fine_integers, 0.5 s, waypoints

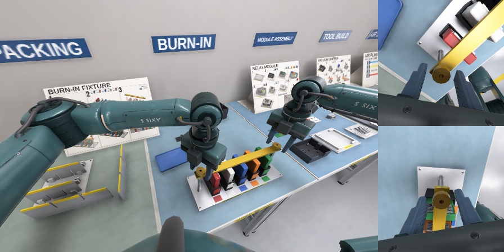R 422 -360 132, -1 1 -100, -85 -53 1, 45. L 345 -66 132, -1 0 -100, -71 -71 1, 45. Base. Camera 115 -9 484, 78 -8 -62, -10 -100 0
42225,-36021,13217,27476,-15210,-196,4534,34459,-6626,13201,28969,-12015,-81,4542,0,0,0

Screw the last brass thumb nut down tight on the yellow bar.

42233,-36043,20116,27340,-15291,-141,4534,34411,-6607,20148,28965,-12022,-87,4542,-13,2,0
